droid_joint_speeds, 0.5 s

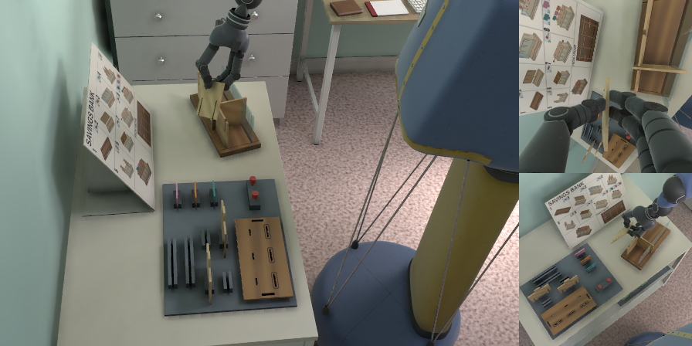R joints 112 35 -123 128 -45 -15 -31, 667 -46 1043, 31 30 -90, -82 -40 -41, 0, tips 0 -9 174, 15 12 177, -15 12 177. Torso joints 794. Camera 466 1281 2110, 3 -69 -73, -99 -10 6

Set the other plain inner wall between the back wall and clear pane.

[0.03, 0.17, -0.02, 0.07, -0.11, -0.05, -1.04, 1.00, 0.000, -0.002, 0.002, 0.000, 0.000, 0.000, 0.000, -0.002, 0.000, -0.002]
